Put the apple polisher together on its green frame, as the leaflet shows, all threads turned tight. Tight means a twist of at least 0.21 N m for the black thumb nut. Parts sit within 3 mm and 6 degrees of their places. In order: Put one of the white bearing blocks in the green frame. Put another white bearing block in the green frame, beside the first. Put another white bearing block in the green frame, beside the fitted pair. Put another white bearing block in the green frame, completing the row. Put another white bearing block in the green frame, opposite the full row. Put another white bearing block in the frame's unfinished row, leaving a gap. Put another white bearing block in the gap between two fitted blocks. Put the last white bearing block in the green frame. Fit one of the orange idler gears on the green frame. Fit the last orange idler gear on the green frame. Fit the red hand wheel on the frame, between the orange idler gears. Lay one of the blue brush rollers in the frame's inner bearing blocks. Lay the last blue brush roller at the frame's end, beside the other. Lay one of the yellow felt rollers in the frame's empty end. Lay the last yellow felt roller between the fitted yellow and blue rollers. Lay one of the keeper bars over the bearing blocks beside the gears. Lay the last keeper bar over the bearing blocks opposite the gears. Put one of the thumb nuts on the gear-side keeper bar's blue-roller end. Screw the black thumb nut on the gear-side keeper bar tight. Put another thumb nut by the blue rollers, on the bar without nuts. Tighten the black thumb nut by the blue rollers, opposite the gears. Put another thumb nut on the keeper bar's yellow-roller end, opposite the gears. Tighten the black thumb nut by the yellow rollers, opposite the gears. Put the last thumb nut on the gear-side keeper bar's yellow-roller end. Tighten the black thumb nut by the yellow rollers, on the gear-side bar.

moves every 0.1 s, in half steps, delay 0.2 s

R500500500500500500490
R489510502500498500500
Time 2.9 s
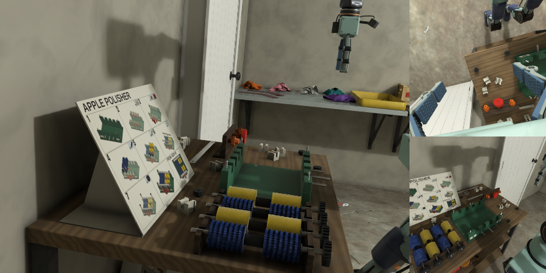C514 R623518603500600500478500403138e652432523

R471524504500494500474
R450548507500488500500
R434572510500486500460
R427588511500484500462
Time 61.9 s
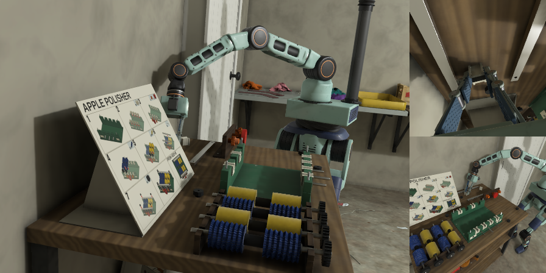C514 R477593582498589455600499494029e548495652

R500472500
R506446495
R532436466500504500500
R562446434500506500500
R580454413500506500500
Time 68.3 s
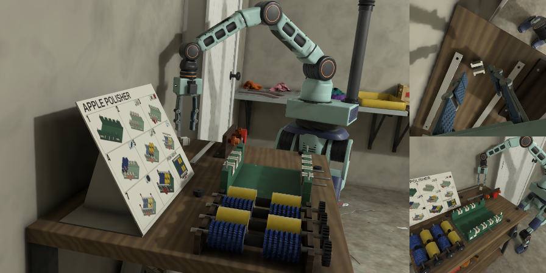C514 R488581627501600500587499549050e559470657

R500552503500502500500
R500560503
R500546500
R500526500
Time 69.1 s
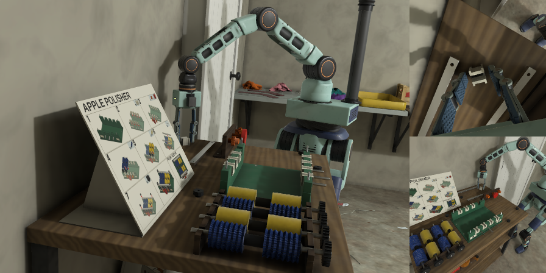C514 R488593627501600501588499548050e556476655

hold
hold
hold
hold
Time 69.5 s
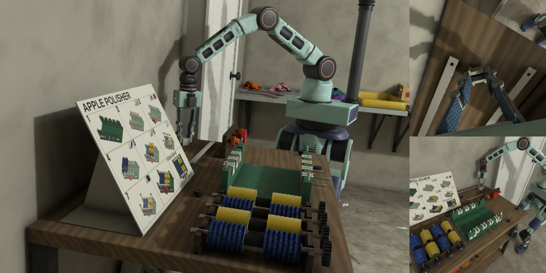C514 R488593627500600500588500548029e556476656

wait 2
R500476500
R502452496500502500500
R520438471500508500500
R537440443501516499500
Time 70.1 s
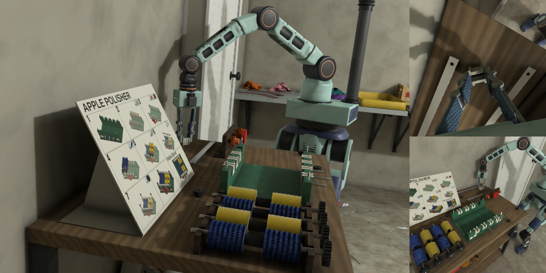C514 R488590627500600500588500548029e558473656

R551444419501524499500
R561450409500528500500
R564456406500528500500
R564456403500528500500
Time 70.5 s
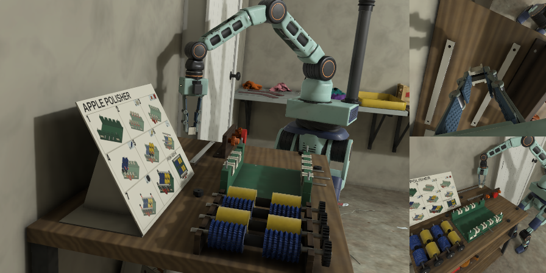C514 R497577614500600500594500535029e567466649

R562458402500528497500
R565460402500528497500
R565462402500528500500
R564464400499528501500
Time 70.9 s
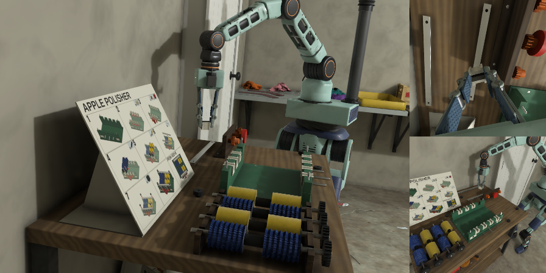C514 R510568593501600500599499514029e576464640

R564472400499530499500
R565484399499530499500
R561510406500526500500
R553534418500524500500
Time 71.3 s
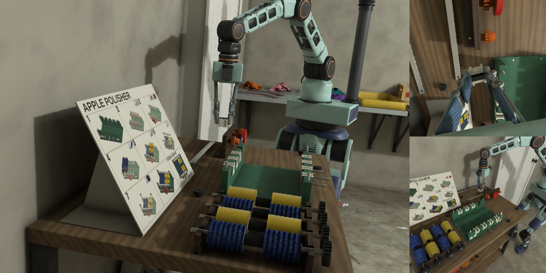C514 R525561571501600501600499492029e584468630

R534552448499516499500
R514552480497506500500
R502532496
hold
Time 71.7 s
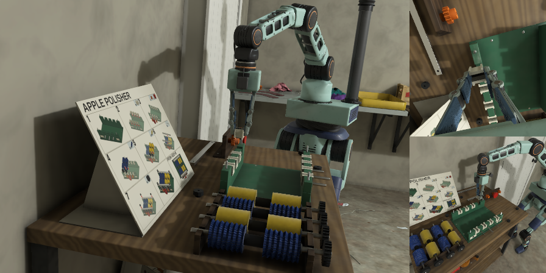C514 R534568556501600501598500478029e586476622

hold
hold
hold
R500506500
R500514500
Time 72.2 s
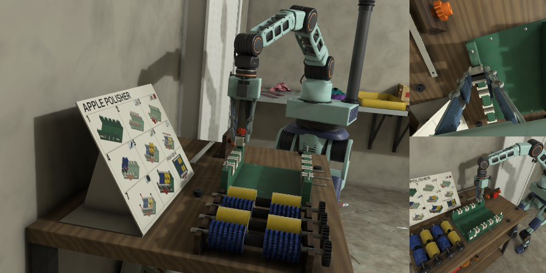C514 R534571556501600500598499478029e586476622

R500526500
R499534499
R499536501
R500534500
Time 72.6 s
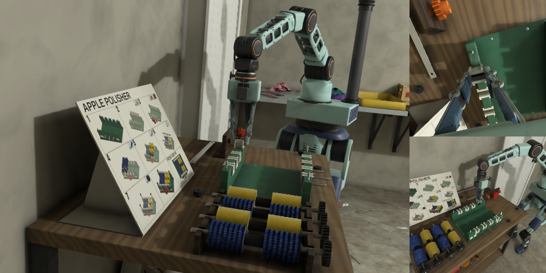C514 R534575556501600500598499478029e585478621

R500520500
R500508500
hold
hold
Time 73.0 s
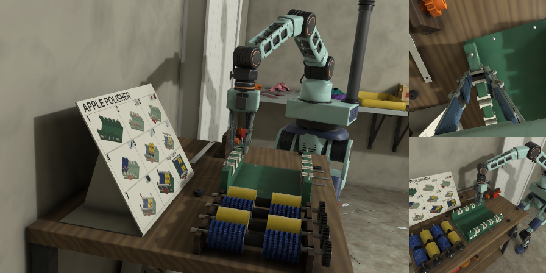C514 R534581556501600500598499478029e585480621

R500502500500500500513
hold
hold
hold
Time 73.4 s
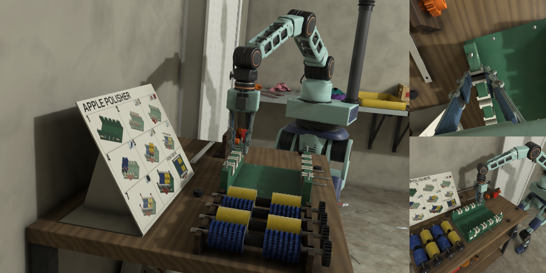C514 R534581556501600500598499478038e585480621

R500486500
R500464500
R501442510500506500500e516468509
R503430530500518500500
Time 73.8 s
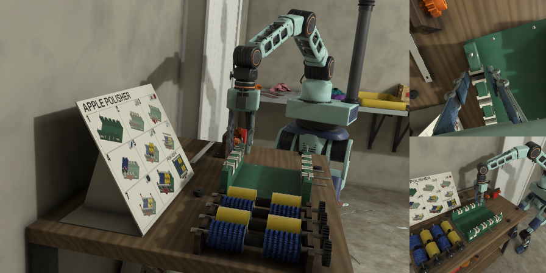C514 R534578556501600500598499478042e585478621

R507438558500536500500
R510460595500556500500
R512480618501570499500
R513488625501574499500
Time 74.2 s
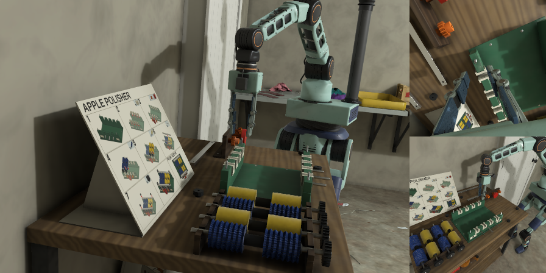C514 R535565568500600499589500453042e592463629

R513492625501574499508
R513496625501574499500
R514500624501574499500
R513504625501574499500
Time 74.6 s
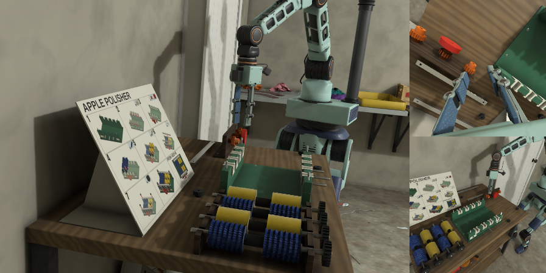C514 R538563596500600499550499413050e599449641

R513508623503574497500
R512514618503570497500
R510522598503558500500
R507530566503538500500
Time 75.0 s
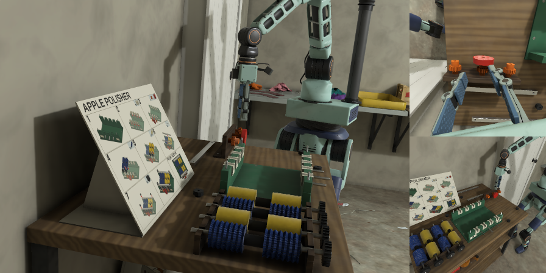C514 R541565622500600499497499400050e604441652

R504528531501520499500
R499516511
hold
hold
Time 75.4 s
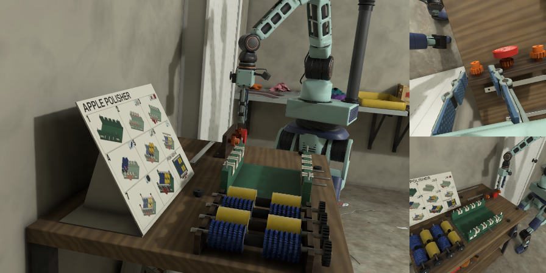C514 R542570631501600499478499403050e603441653

hold
R500526500
R499552501
R500558500
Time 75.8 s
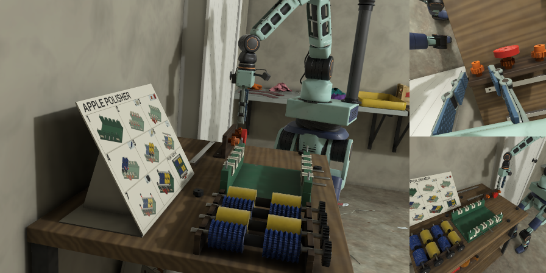C514 R542572631500600500478500402050e602442652

R501548501
R501526501
R499508501
hold
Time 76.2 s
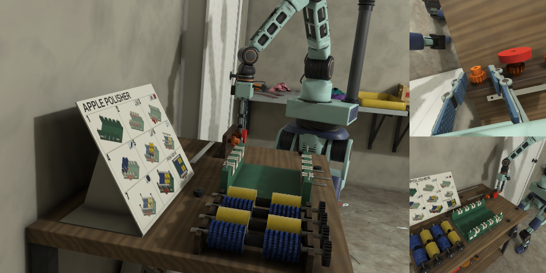C514 R542582632501600500478500402050e597446647

R501500499501500501470
hold
R500500500500500500500
hold
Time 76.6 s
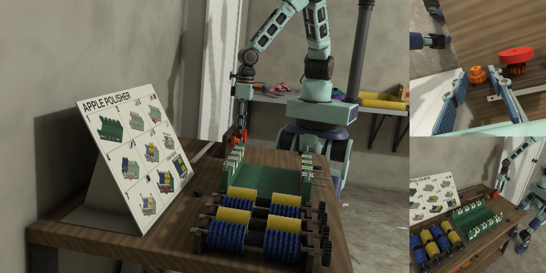C514 R543582631500600500478500402038e598446647

hold
hold
hold
hold
R524500494
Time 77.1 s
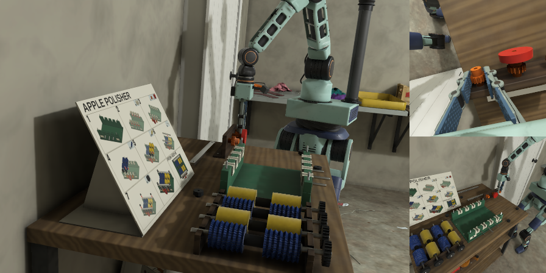C514 R542582632500600500478500402029e598446647

R549500489
R562498485
R559496482
R556488469
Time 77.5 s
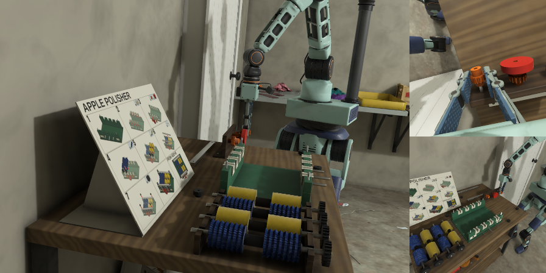C514 R551582630500600500478500402029e603443648

R554476452
R558468427
R564466406
R570474398e552506478
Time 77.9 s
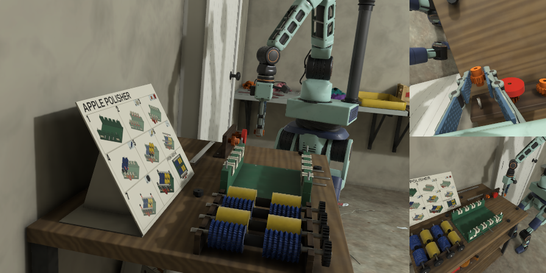C514 R563578619500600500478500402029e612441649

R576478395
R580482397
R578484398
R580486397
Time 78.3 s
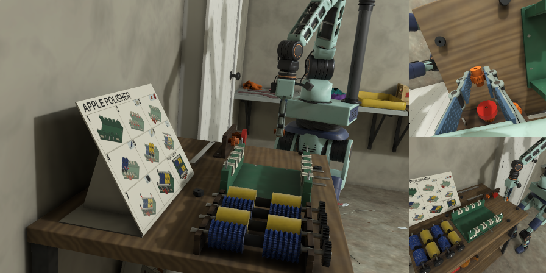C514 R579572597499600501478501402029e623443643

R578488398
R578488398
R580488397
R577492394
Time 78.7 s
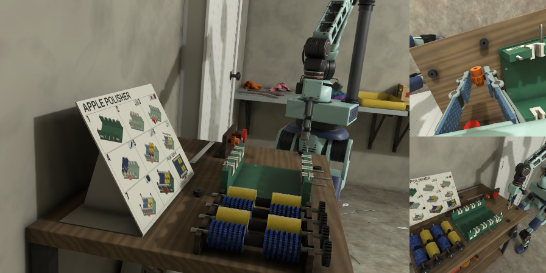C514 R596570574499600501478501402029e632448636

R569500391
R555516387
R534534387
R497558401
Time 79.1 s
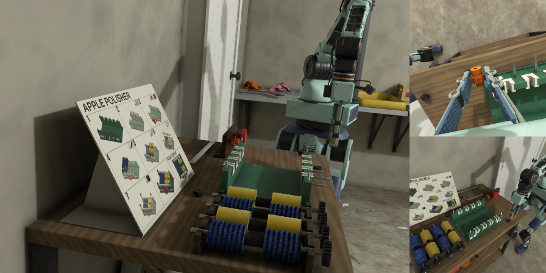C514 R611570551499600502478501402029e637460623

R465574421
R452570449
R455552473
R471526491
